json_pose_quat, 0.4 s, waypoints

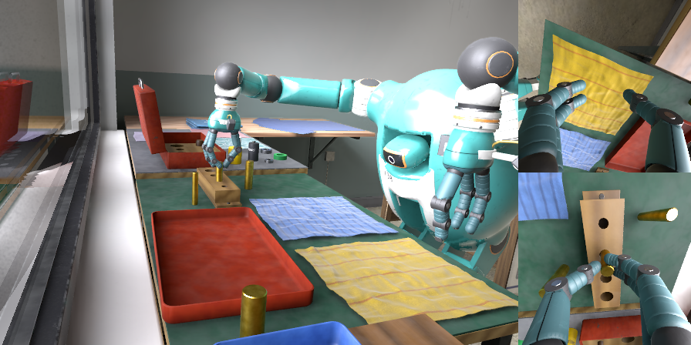R 587 -237 97, 5 -1 -100, 99 -12 5, 10, tips 0 -14 145, 12 7 146, -12 18 148. L 471 402 141, 1 -1 -100, 98 20 1, 53, tips 0 36 145, 12 -34 146, -12 -34 146. Base. Camera 997 754 349, -46 -85 -25, -89 46 6
{"right": {"position": [0.587, -0.237, 0.097], "rotation": [0.020, 0.749, 0.663, 0.015], "gripper": 0.010, "thumb": [0.000, -0.014, 0.145], "index": [0.012, 0.007, 0.146], "middle": [-0.012, 0.018, 0.148]}, "left": {"position": [0.471, 0.402, 0.141], "rotation": [0.006, 0.632, 0.775, 0.001], "gripper": 0.053, "thumb": [0.000, 0.036, 0.145], "index": [0.012, -0.034, 0.146], "middle": [-0.012, -0.034, 0.146]}, "base": [0.000, 0.000, 0.000]}

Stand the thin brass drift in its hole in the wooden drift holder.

{"right": {"position": [0.554, -0.248, 0.128], "rotation": [0.017, 0.749, 0.663, 0.014], "gripper": 0.041, "thumb": [0.000, -0.032, 0.145], "index": [0.012, 0.031, 0.147], "middle": [-0.012, 0.035, 0.147]}, "left": {"index": [0.012, -0.035, 0.147], "middle": [-0.012, -0.035, 0.147]}}
